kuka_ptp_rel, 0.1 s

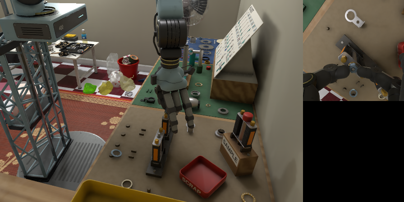R joints -14 60 -48 112 69 43 -20, 613 -235 886, 0 0 -100, 54 -84 0, 13, tips 0 -20 157, 30 105 171, 0 17 159, -30 102 173. Torso joints 620. Base. Camera 634 -916 1359, -10 84 -54, 99 12 0

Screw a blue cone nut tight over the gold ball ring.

PTP_REL {A1 0.14, A2 -0.13, A3 0.19, A4 0.02, A5 -0.12, A6 -0.16, A7 -0.92}
GRIP(13.1)
SET_thumb({thumb_x 0.0, thumb_y -2.0, thumb_z 0.9})
SET_index({index_x 0.0, index_y 2.4, index_z -0.9})
SET_middle({middle_x 0.0, middle_y 3.0, middle_z 1.0})
